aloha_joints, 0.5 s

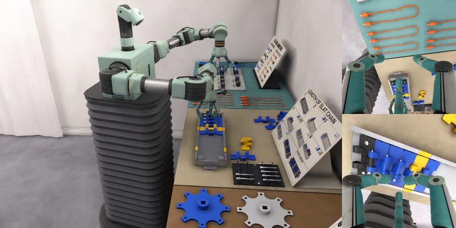R joints 88 0 -95 98 -128 102 -23, 413 100 87, 6 3 -100, 0 -100 -3, 43, tips 0 -28 132, 17 10 133, -36 20 144. L joints 101 79 -85 109 -131 131 17, 388 459 214, -1 0 -100, 83 55 0, 71, tips 0 44 146, 38 -22 146, -37 -21 146. Torso joints 395. Base. Camera 698 -1261 807, -31 84 -45, 94 33 -4
[1.757, 1.371, -1.488, 1.902, -2.280, 2.282, 0.303, 0.50, 0.000, 0.044, 0.146, 0.038, -0.022, 0.146, -0.037, -0.021, 0.146, 1.539, 0.004, -1.658, 1.718, -2.233, 1.773, -0.401, 0.30, 0.000, -0.028, 0.132, 0.017, 0.010, 0.133, -0.036, 0.020, 0.144, 0.395, 0.000, 0.000, 0.000]

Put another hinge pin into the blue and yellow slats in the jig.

[1.759, 1.372, -1.488, 1.901, -2.280, 2.285, 0.299, 0.50, 0.000, 0.044, 0.146, 0.038, -0.022, 0.146, -0.038, -0.022, 0.146, 1.586, 0.314, -1.705, 1.616, -2.096, 1.728, -0.884, 0.23, 0.000, -0.018, 0.132, 0.013, 0.008, 0.133, -0.035, 0.020, 0.144, 0.394, 0.000, 0.000, 0.000]
